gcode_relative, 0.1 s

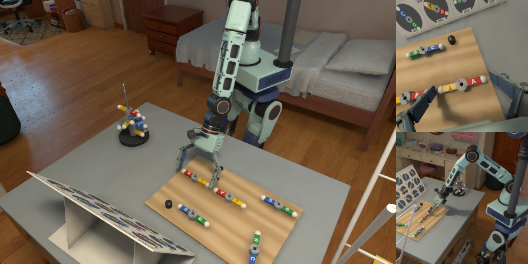R 530 335 864, 47 15 -87, 32 -95 1, 138. Base. Camera 892 942 1641, -42 -66 -63, -84 55 -2

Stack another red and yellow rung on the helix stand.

G4 P0
